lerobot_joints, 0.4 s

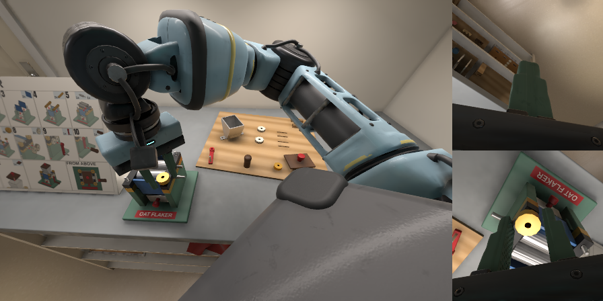R joints 132 28 -81 113 -74 99 -94, 417 -82 131, 0 0 -100, -1 100 0, 32. L joints 166 69 -98 113 120 -115 34, 374 362 247, 0 0 -100, 26 97 0, 0. Torso joints 361. Base. Head -42 44. Camera 191 -55 386, 54 -48 -69, -67 -75 0
{"right_j1.pos": 132.3, "right_j2.pos": 28.0, "right_j3.pos": -80.6, "right_j4.pos": 112.7, "right_j5.pos": -74.2, "right_j6.pos": 99.3, "right_j7.pos": -93.5, "right_grip.pos": 29, "left_j1.pos": 165.6, "left_j2.pos": 69.2, "left_j3.pos": -97.6, "left_j4.pos": 113.0, "left_j5.pos": 120.1, "left_j6.pos": -114.9, "left_j7.pos": 34.5, "left_grip.pos": 0, "t1.pos": 360.9, "forward.pos": 0.0, "left.pos": 0.0, "turn_left.pos": 0.0, "pan.pos": -41.8, "tilt.pos": 44.0}

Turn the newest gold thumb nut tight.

{"right_j1.pos": 129.5, "right_j2.pos": 27.1, "right_j3.pos": -77.3, "right_j4.pos": 112.2, "right_j5.pos": -75.5, "right_j6.pos": 102.6, "right_j7.pos": -136.9, "right_grip.pos": 0, "left_j1.pos": 165.7, "left_j2.pos": 69.1, "left_j3.pos": -97.5, "left_j4.pos": 112.8, "left_j5.pos": 120.2, "left_j6.pos": -115.0, "left_j7.pos": 34.5, "left_grip.pos": 0, "t1.pos": 359.6, "forward.pos": -0.1, "left.pos": 0.0, "turn_left.pos": 0.0, "pan.pos": -41.8, "tilt.pos": 43.9}
